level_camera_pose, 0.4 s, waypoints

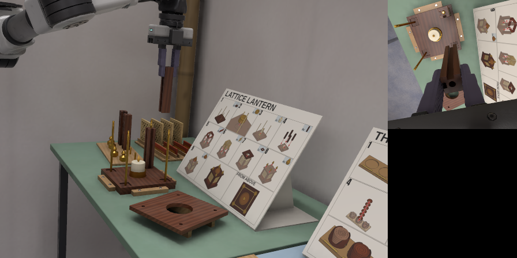R -62 105 1155, -1 100 1, 88 0 47, 24. Base. Camera 420, 2 22 98, 100 -9 0
R485526539499600501588500547024 B500500500

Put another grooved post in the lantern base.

R489534530499600500587501549000
